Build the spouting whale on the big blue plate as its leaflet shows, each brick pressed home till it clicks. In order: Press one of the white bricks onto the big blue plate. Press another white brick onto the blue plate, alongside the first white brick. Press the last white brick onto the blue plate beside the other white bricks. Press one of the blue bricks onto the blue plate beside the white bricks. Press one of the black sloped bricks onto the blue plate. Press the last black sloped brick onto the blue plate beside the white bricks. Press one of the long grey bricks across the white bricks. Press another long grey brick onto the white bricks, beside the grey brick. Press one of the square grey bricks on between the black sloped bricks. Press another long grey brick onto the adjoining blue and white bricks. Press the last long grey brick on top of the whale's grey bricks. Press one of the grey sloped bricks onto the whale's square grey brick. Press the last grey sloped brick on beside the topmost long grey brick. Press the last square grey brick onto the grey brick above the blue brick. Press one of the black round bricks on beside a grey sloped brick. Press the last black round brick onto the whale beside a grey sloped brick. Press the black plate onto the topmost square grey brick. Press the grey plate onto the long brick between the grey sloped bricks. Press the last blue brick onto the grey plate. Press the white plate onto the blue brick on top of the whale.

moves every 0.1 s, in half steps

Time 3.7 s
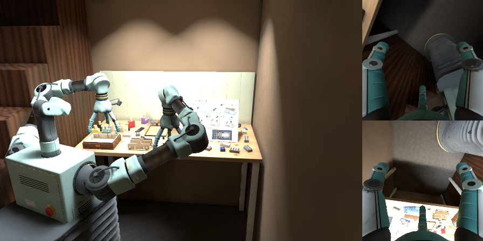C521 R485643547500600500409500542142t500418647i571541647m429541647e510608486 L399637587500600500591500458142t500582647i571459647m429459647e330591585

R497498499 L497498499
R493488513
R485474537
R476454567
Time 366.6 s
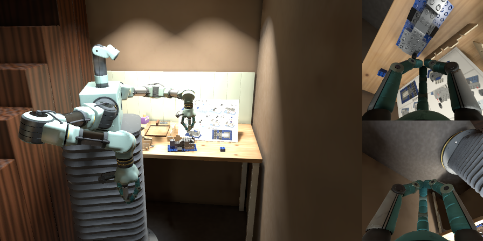C521 R448665472500600500499500600000t500494646i507505646m494505646e382586457 L507676681501600501408501539011t500516645i510494645m488494644e449622721

L353492594498496501500i511493502m490494502
L349494596500496500500
L348496594500496500500
L348496594501496502500i500501500
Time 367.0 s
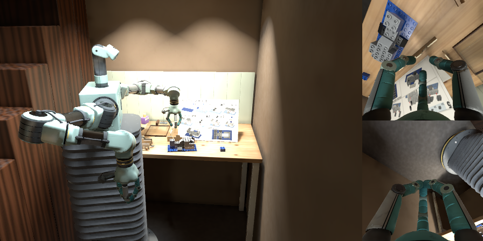C521 R448665472501600500499500600000t500494646i507505646m494505646e382586457 L483676696501600500407501537033t500525646i521487647m479489646e424619735

L348496594501496502500t500499500i500501500
L348496594501494502500m501500501
L348496594
L348496594500494500500m501500500
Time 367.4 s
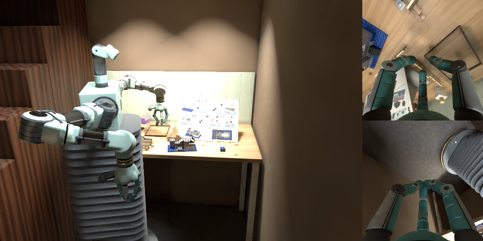C521 R448665472501600500499500600000t500494646i507505646m494505646e382586457 L459675712501600501406500535032t500524646i521488647m479488647e395609741

L348494594e330404480
L348494594500496500500
L348494593500496500500
L348498593500494500500
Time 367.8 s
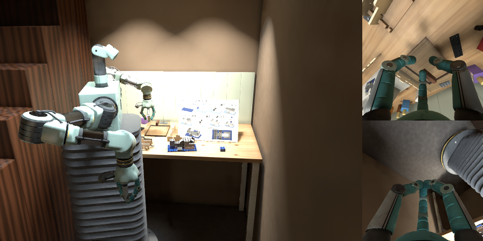C521 R448665472501600500499500600000t500494646i507505646m494505646e382586457 L434675727501600501405501533031t500524646i521488647m480489647e368594737

L348500594
L350510594500496500500e397454441
L354522592501496502500
L374546579
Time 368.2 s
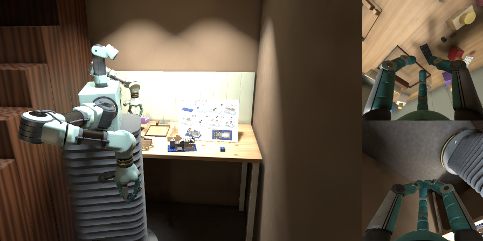C521 R448665472501600500499500600000t500494646i507505646m494505646e383586457 L410676742501600500405501530031t500524646i521488647m480489647e350585727

L399566561
L437572539
L466564522
L488544506
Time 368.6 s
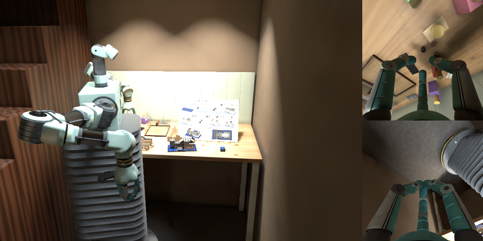C521 R448665472501600500499500600000t500494646i507505646m494505646e383586457 L397687751501600500404500529031t500524646i521488647m480489647e346586725

L496526502500498500500
hold
hold
L499498498500500500500
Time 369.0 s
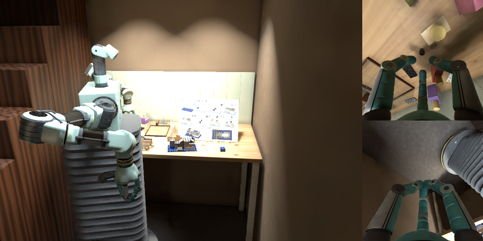C521 R448665472501600500499500600000t500494646i507505646m494505646e383586457 L397691751501600500404501529031t500524646i521488647m480489647e347588726

L499498498
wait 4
L499498498
hold
hold
L502508499
L502518499
L502532499
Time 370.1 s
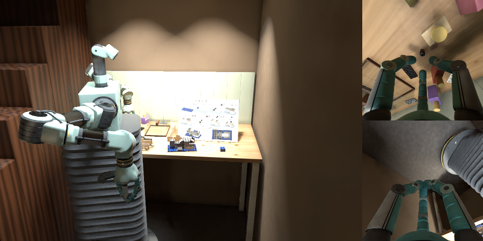C521 R448665472501600500499500600000t500494646i507505646m494505646e383586457 L397692751500600500404500529031t500524646i521488647m480489647e348588727

L502540499
L501542497e513524511
L500540500e515524512
L500530500e512522510
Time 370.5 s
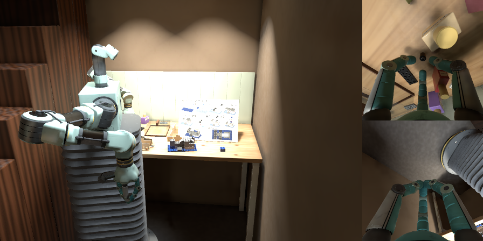C521 R448665472501600500499500600000t500494646i507505646m494505646e383586457 L397699750501600500404500529031t500524646i521488647m480489647e350592729

L500522500
L499512498
L499506498
hold
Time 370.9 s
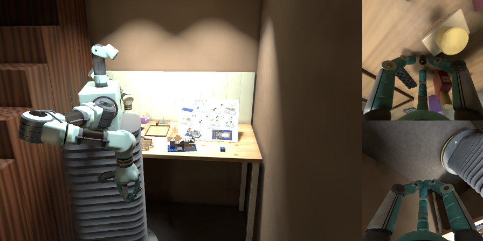C521 R448665472501600500499500600000t500494646i507505646m494505646e383585457 L397702751501600500404500529031t500524646i521488647m480489647e351594730

hold
hold
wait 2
Lt500493501i493504500m507504500
Lt500489501i490506500m510506500
